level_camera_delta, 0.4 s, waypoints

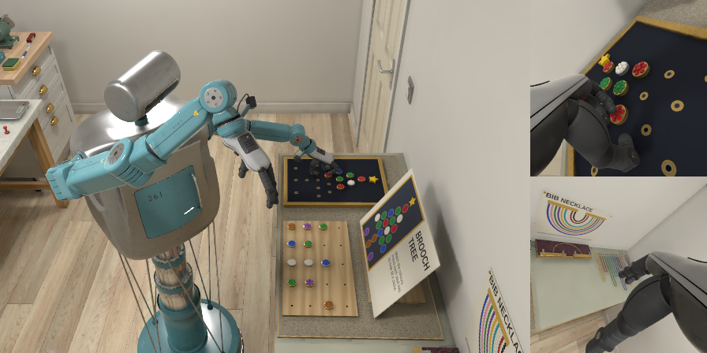R -38 766 850, 0 100 0, 61 0 -79, 96, tips 15 -12 123, 21 106 124, 4 106 125. L 203 1358 1571, 3 100 0, -100 3 3, 22, tips 16 -20 107, 17 -71 105, 6 -44 74. Base. Camera 1386, -2 65 76, 100 3 0

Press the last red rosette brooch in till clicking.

R502500501500500500500 L493481480500503503503t500500500i498494507m500500500
